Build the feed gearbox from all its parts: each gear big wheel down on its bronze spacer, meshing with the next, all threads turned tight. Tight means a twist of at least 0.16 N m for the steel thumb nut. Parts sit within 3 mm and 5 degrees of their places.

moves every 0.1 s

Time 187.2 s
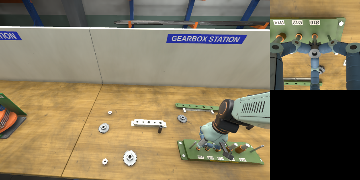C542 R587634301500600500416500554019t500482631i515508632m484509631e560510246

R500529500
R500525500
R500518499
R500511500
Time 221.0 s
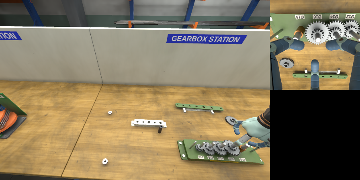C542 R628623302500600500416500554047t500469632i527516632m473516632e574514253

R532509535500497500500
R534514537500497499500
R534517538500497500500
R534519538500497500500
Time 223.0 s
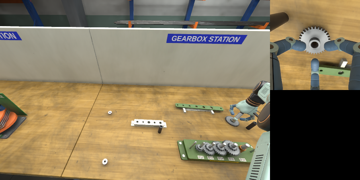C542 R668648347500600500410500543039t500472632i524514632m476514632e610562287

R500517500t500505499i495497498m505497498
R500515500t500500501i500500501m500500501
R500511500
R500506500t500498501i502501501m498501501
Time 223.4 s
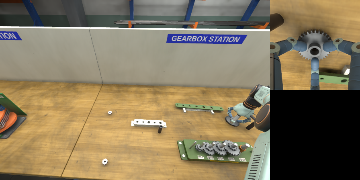C542 R668655347500600500410500543036t500474633i523513632m478513632e611565288

hold
hold
Rt500506500i496498500m504498500
hold
Ri496498500m504498500
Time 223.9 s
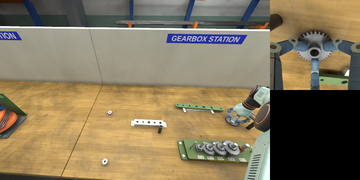C542 R668655347500600500410500543031t500477633i521512633m479512633e611565288

Rt500503500i496497500m504497500
Rt500498500i496497500m504497500
Rt500500498i497498498m503498498
Rt500504496i494497495m506497495
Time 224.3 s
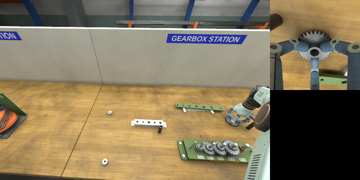C542 R668655347500600500410500543026t500478632i518510632m482510633e611565288

Rt500508496i490495493m510495493
R500499500
R500493500t500506497
R499485498t500504498i493496496m507496496
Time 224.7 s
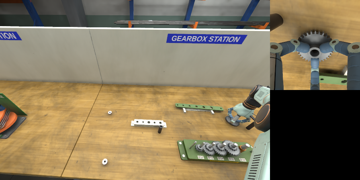C542 R668655347500600500410500543023t500480632i517509631m483510631e611565288

R495473492
R490463484500501500500t500505497i492496495m508495495
R484461474500502500500t500506496i490495494m510494494
R479464467500503500500i490495493m510494493
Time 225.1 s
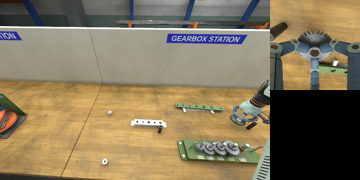C542 R663640339500600501410500545023t500480632i517509631m483509632e606550282

R476468461499503500500
R474472459499503501500
R474474459500503501500i490495494
R474476458500503501500t500507496
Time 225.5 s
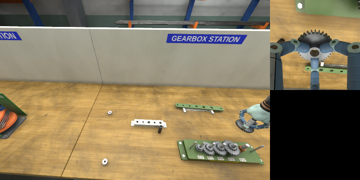C542 R652628321500600501413500549023t500480632i517509631m483509632e594530270

R473477457499503501500
R473479457499504500500
R475484460499503500500
R477489464499503501500
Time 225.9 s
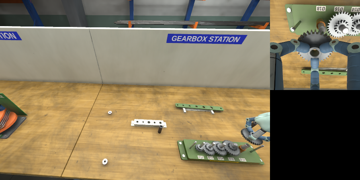C542 R641621304501600501415500553023t500480632i517509631m483509632e582518257

R484497475
R492504486
R497504495
R499501499
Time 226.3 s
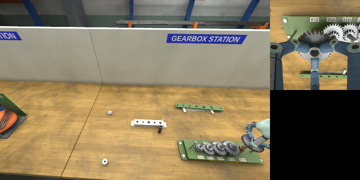C542 R638622298500600500416500554023t500480632i517509631m483509632e578515253

hold
hold
R500505501500501500500
R500511501
R501513501500501500500
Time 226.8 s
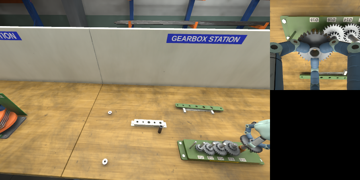C542 R638624298500600500416500554023t500480632i517509631m483509632e579516254

R500513500500501500500
R500514499
R500514499
R500513500
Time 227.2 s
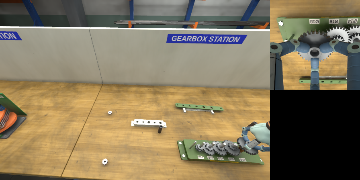C542 R638631298500600500417500555023t500480632i517509631m483509632e581517256

R500511500
R500510500
R499508500
R500505500
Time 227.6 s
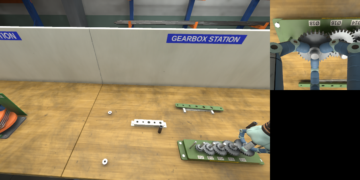C542 R638636298500600500417500555023t500480632i517509631m483509632e583519258

R500501500i490496494m511495494
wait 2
R500500500t500503498i495498497m505497497
Rt500499500i500499500m500499500
Rt500498500i502501500m498501500
Rt500496500i503502500m497502500
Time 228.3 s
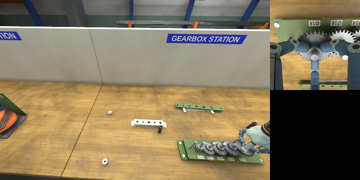C542 R638636298500600500417500555026t500478632i518510632m482510632e584519258

Rt500496500i503502500m497502500
hold
Ri502501500m498501500
Ri502501500m498501500
Rt500499501i501501501
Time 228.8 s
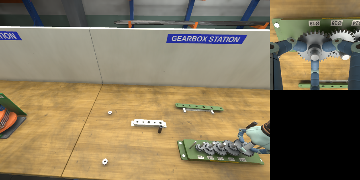C542 R638636298500600500417500555034t500474632i522512632m478512632e584519258

Ri501501501
R500496500
R500491500
R500483500
R500473500
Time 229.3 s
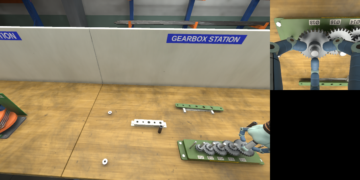C542 R638632298500600500417500555036t500474633i522513633m478513632e582518257

R504471503
R510477508
R521486516
R532497524
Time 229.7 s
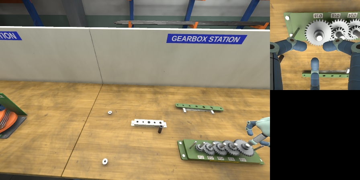C542 R643622302500600500417500555036t500474633i522513633m478513632e582517257

R539505529
R542509531
R542511531
R542512531501499499500
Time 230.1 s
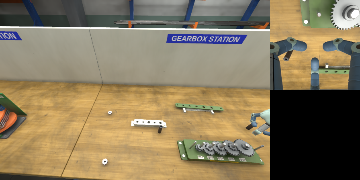C542 R660625315499600499417500555036t500474633i522513633m478513632e596529266

R542513531
R541513531
R539514530
R536515527
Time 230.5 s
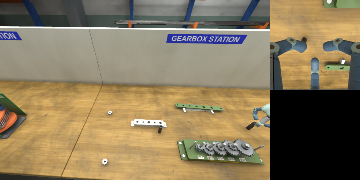C542 R675630327499600500416500554036t500474633i522513633m478513632e611548276

R528514521
R517512513
R508508506
hold
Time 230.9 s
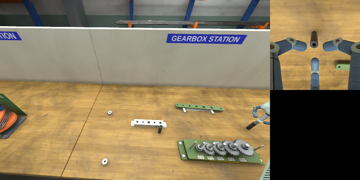C542 R685636334500600500416500554036t500474633i522513633m478513632e619564280

hold
hold
R500505501t500502499i498499499m501499499
R500511501t500505498i494497497m505497498
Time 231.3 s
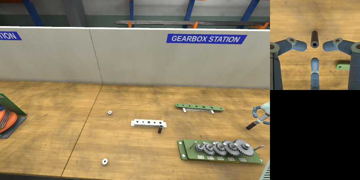C542 R686636335500600500416500554035t500474632i522513633m478513632e619564280

R500515500t500502500i498499499m502499500
R500516500t500505498i494497497m506497497
R500515500t500498501i501501501m499501501
R500512500t500502499i497498499m503498499
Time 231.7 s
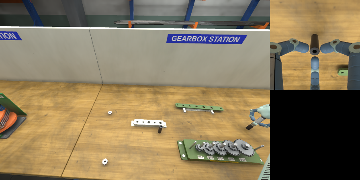C542 R686643335500600500416500554025t500478631i517510630m482510630e619566280

R500506500t500498502i503502503m497502503
R500502500i503501502m498501502
hold
hold
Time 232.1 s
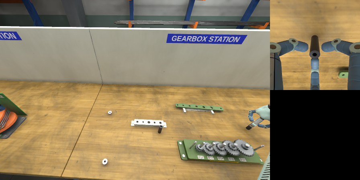C542 R686645335500600500416500554030t500477633i520511633m480511633e619566280

Rt500506500i496498500m504498500
hold
Ri495498500m504497500
Rt500504500i496498500m504497500
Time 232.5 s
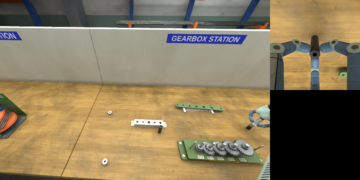C542 R686645335500600500416500554020t500482633i516509633m484509633e619566280

Rt500501498i497498498m503498498
Rt500504496i493496495m507496495
Rt500505496i492495494m508495494
Rt500506497m508496495
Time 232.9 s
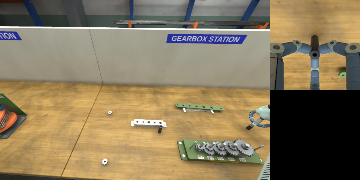C542 R686645335500600500416500554016t500484631i514508631m486508631e619566280

R499496500i493496496
R499490499500499500500
R495481494500498500500m507496496
R488471485500496500500
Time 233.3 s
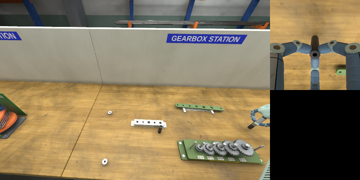C542 R684639333500600500415500553016t500484631i514508631m486508631e618563279

R480465476500495500500m508495495
R474464470500493500500t500506496i491495494m509494494
R471466466499492500500t500507496i490495493m510494493
R470468464499492500500i489494493m510493493
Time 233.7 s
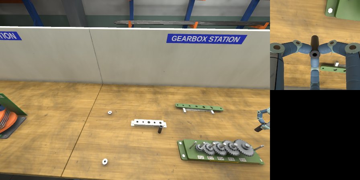C542 R673625320501600500410501543015t500484631i514508631m486508631e607540271

R469469464499492501500
R469469464499491501500
R471472465499491501500
R472475467500492501500
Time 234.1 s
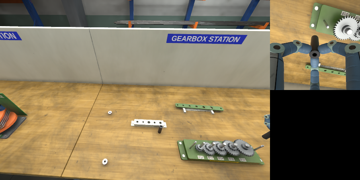C542 R660612304500600501405500532015t500484632i513508631m486507632e593523260

R477482473500494501500
R485491482499496500500
R492498491
R497500496499499501500
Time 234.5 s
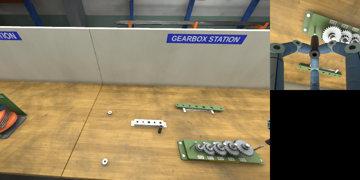C542 R654609297500600500404500527015t500484632i513508631m486507632e585517254

R500500499
hold
hold
R500505500
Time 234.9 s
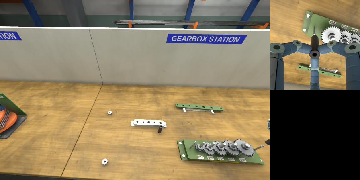C542 R654609297500600500404500526015t500484632i513508631m486507632e585517254

R501512500
R501516501
R500516501
R500517500
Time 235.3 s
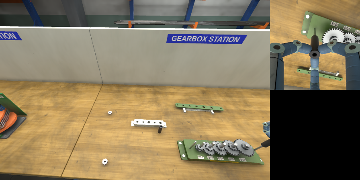C542 R655616297500600500404500527015t500484632i513508631m486507632e587519255

R500519500
R500526500
R500532500
R500533500
